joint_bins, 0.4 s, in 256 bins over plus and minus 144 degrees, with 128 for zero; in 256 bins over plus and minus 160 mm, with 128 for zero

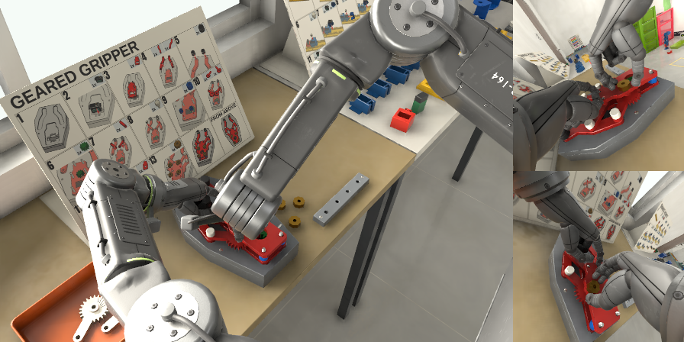R joints 118 2 -131 101 89 -78 143, 494 -49 79, 0 -1 -100, 62 -79 1, 27, tips 13 19 104, 20 59 105, 5 59 105, -8 33 52, -18 33 46. L joints 79 3 -90 32 137 -81 -74, 558 -40 53, -32 -17 -93, 14 96 -22, 0, tips 27 -65 79, 24 -92 102, 4 -33 54, -8 -31 50, -19 -31 46. Torso joints 606. Base. Camera 199 316 701, 40 -56 -72, -80 -59 1

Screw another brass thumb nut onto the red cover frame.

135 139 124 142 118 135 120 87 128 128 128 128 128 128 128 128 128 128 128 129 128 128 129 128 128 128 128 128 128 128 0 128 128 128 128 127 128 128 128 128 128 128 128 128 128 128 128 128 128 128
